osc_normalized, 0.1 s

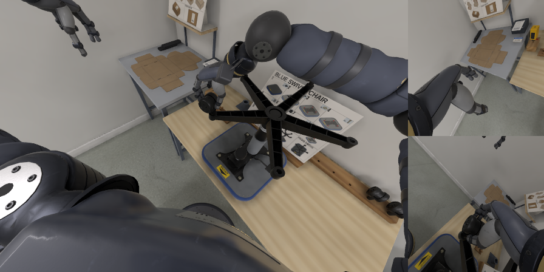R 429 129 429, 0 2 -100, 28 96 2, 46, tips 14 15 124, 23 76 125, 6 76 126, -10 43 56, -22 41 51. L 430 528 532, 0 -1 -100, -91 -42 0, 78, tips 15 0 124, 24 -93 126, 6 -93 125, -10 -40 66, -21 -39 59. Base. Head 21 57. Camera 117 26 728, 51 20 -84, 36 -93 0

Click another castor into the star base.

[0.000, 0.000, -0.006, 0.000, 0.000, 0.000, 0.10, -0.006, -0.086, 0.016, 0.003, 0.047, 0.006, 0.000, 0.047, 0.010, 0.000, 0.000, 0.000, 0.000, 0.000, 0.000, 0.000, 0.000, 0.000, 0.000, 0.000, 0.000, -0.62, 0.000, 0.000, 0.000, 0.000, 0.000, 0.000, 0.000, 0.000, 0.000, 0.000, 0.000, 0.000, 0.000, 0.000, 0.000, 0.000, 0.000, 0.000, 0.000, 0.000]
